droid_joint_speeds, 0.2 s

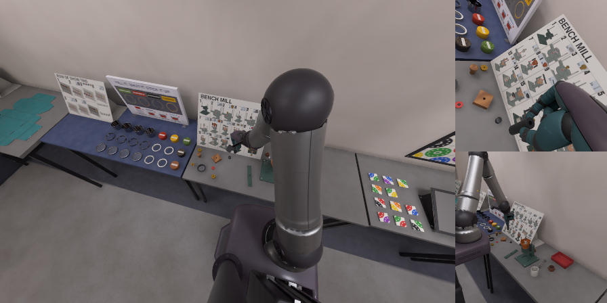R joints -38 34 -13 121 -51 -19 42, 449 248 1038, 2 2 -100, 74 67 3, 5, tips 15 32 125, 15 60 126, 7 43 67, -10 41 60, -21 40 54. Torso joints 846. Base. Camera 8 173 1716, 50 13 -85, 26 -97 0

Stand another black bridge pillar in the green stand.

[0.55, -0.33, -0.02, 0.22, -0.94, -0.16, 0.43, 1.00, 0.000, 0.000, 0.000, 0.000, 0.000, 0.000, 0.000, 0.000, 0.000, 0.000, 0.000, 0.000, 0.000, 0.000, 0.000, -0.004, 0.000, 0.000, 0.00]
